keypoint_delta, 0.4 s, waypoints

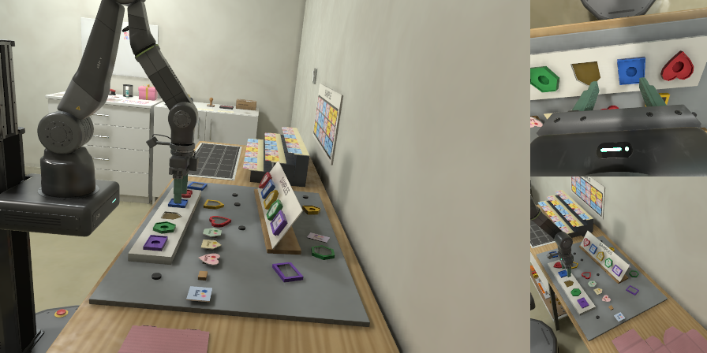R -204 412 1109, 0 100 0, 1 0 100, 70. Base. Camera 487, 3 29 96, 99 -10 0

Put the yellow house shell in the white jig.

R625456537507501507492501494 B500500500
